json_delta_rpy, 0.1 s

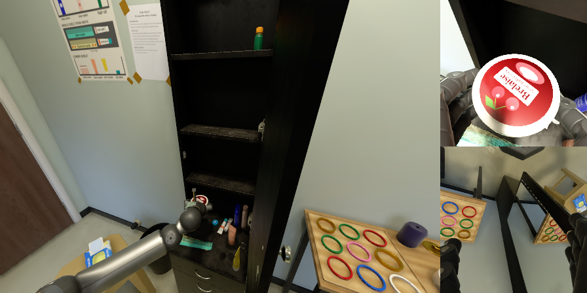R 279 -242 626, 21 31 -93, -44 87 20, 126, tips 0 -75 145, 23 74 147, 0 74 147, -23 74 147. L 640 296 222, 77 25 -58, 32 -95 1, 79, tips 0 51 145, 23 -46 146, 0 -46 147, -23 -44 146. Base. Head 17 25. Camera 141 27 816, 86 27 -43, 30 -95 0

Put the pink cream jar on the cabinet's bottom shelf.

{"left": {"position": {"x": 0.1, "y": -1.9, "z": 22.9}, "rotation": {"roll": 0.0, "pitch": 0.0, "yaw": 0.5}, "grip": 0.51}}
